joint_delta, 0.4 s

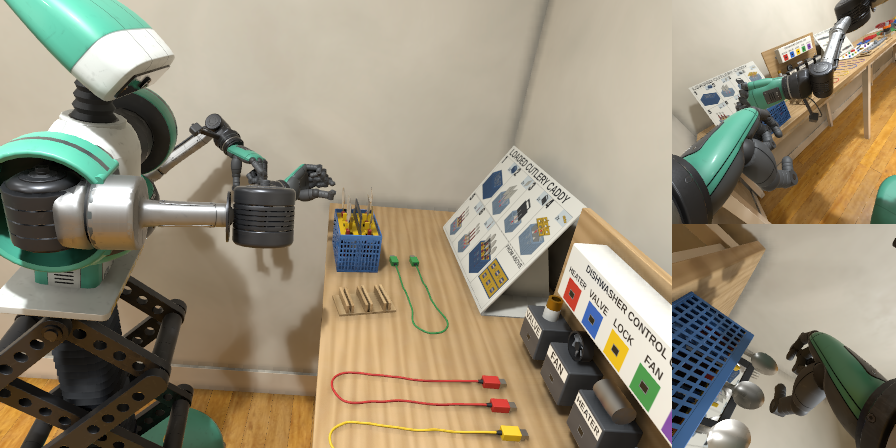R joints 96 -1 -110 98 -17 -71 21, 518 209 169, 99 -8 7, 8 100 4, 26, tips 16 18 106, 16 75 108, 6 44 74, -10 41 65, -21 40 59. L joints -21 28 52 138 102 -86 -25, 303 284 122, 9 -48 -87, -76 53 -37, 19, tips 16 -23 107, 17 -71 108, 6 -43 74, -10 -41 66, -21 -40 59. Torso joints 231. Base. Camera 342 -846 583, 15 89 -43, 99 -13 7

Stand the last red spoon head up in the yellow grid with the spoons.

R528526619635661351447500t500500500i500500500m500500500r500499501l500500500 L499499498500498501499501t500500500i500500500m500500500r500500500l500500500 T501 B500500500
